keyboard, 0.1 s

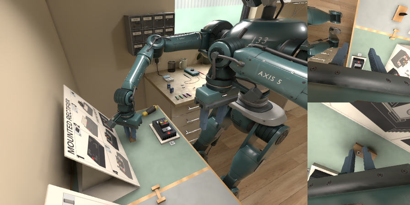R -129 500 509, 1 100 0, -93 1 38, 20. L 160 305 354, -1 100 -1, -92 -1 -40, 51. Base. Camera 528, -3 54 84, 100 5 0

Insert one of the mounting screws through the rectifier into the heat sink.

R> x3
